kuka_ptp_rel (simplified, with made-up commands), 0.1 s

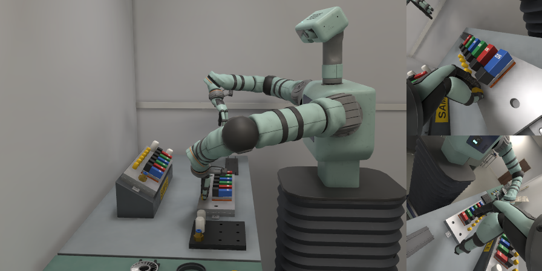R joints 50 85 -38 106 160 -102 -42, 376 -301 218, 0 0 -100, -28 96 0, 80, tips 13 -7 104, 18 86 105, 4 86 105. L joints 79 47 -93 99 114 -36 -28, 428 35 41, 3 -2 -100, 1 100 -2, 8, tips 13 -29 104, 18 -49 104, 3 -50 105. Torso joints 311. Base. Camera 344 1320 549, 7 -97 -22, -100 -7 0

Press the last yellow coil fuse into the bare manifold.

R: PTP_REL {A1 -0.06, A2 0.09, A3 0.05, A4 0.11, A5 0.01, A6 0.07, A7 -0.02}
L: PTP_REL {A1 0.33, A2 0.27, A3 0.08, A4 0.37, A5 0.10, A6 -0.18, A7 0.33}
L: GRIP(0.0)
